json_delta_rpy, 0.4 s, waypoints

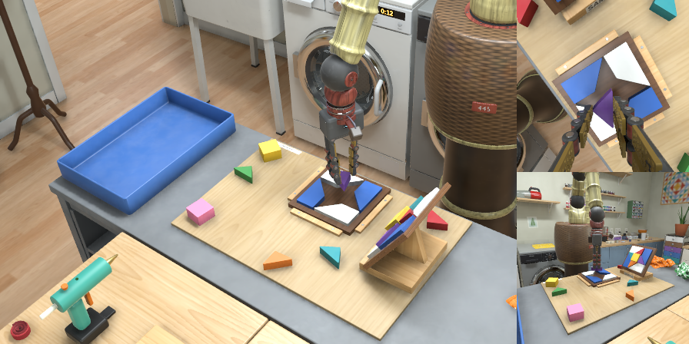R 503 -282 87, 0 1 -100, 68 -74 -1, 33. Camera 1734 113 1194, -68 -35 -64, -37 92 -10

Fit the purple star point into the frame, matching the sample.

{"arm": {"position": {"x": 1.0, "y": -36.2, "z": -7.1}, "rotation": {"roll": -0.5, "pitch": -0.1, "yaw": -14.8}, "grip": 0.21}}
